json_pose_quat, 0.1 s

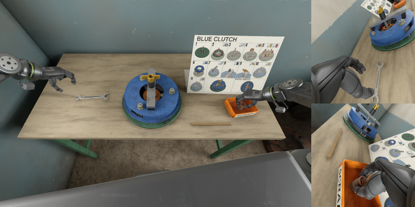R 404 -510 861, 0 0 -100, 62 78 0, 22, tips 13 21 104, 20 56 105, 6 57 105, -9 35 48, -18 35 43. L 559 316 993, 0 0 -100, -64 77 0, 47, tips 13 -10 105, 19 -69 105, 6 -69 105, -8 -33 55, -18 -32 50. Base. Camera 121 -12 1458, 52 -8 -85, -16 -99 0
{"right": {"position": [0.404, -0.510, 0.861], "rotation": [0.000, -0.329, -0.944, 0.000], "gripper": 0.022, "thumb": [0.013, 0.021, 0.104], "index": [0.020, 0.056, 0.105], "middle": [0.006, 0.057, 0.105], "ring": [-0.009, 0.035, 0.048], "little": [-0.018, 0.035, 0.043]}, "left": {"position": [0.559, 0.316, 0.993], "rotation": [0.001, 0.342, -0.940, 0.002], "gripper": 0.047, "thumb": [0.013, -0.010, 0.105], "index": [0.019, -0.069, 0.105], "middle": [0.006, -0.069, 0.105], "ring": [-0.008, -0.033, 0.055], "little": [-0.018, -0.032, 0.050]}, "base": [0.000, 0.000, 0.000]}

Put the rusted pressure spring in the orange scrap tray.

{"right": {"position": [0.404, -0.511, 0.862], "gripper": 0.008, "thumb": [0.013, 0.025, 0.104], "index": [0.020, 0.054, 0.104], "middle": [0.005, 0.054, 0.104], "ring": [-0.009, 0.035, 0.047]}, "left": {"rotation": [0.001, 0.342, -0.940, 0.003], "gripper": 0.046, "thumb": [0.014, -0.010, 0.105]}}
